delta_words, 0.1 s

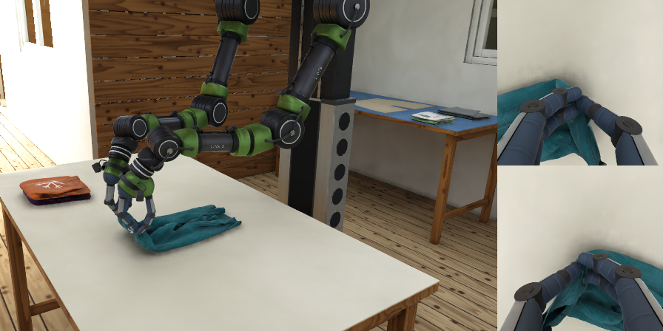R -353 526 1228, -1 100 -1, 36 1 93, 0, tips 0 -6 144, 12 6 147, -12 12 144. L -274 524 1114, -1 100 -1, -97 -2 -25, 0, tips 0 5 145, 12 -7 147, -12 -8 145. Base. Camera 609, 1 30 95, 100 -3 0

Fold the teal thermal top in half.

R right 2 up 4 away 1 tipaway 0t500520488i500480490m500489495 L right 2 up 5 away 2 tipaway 0 open 1t500476486i500522489m500516493 B500500500
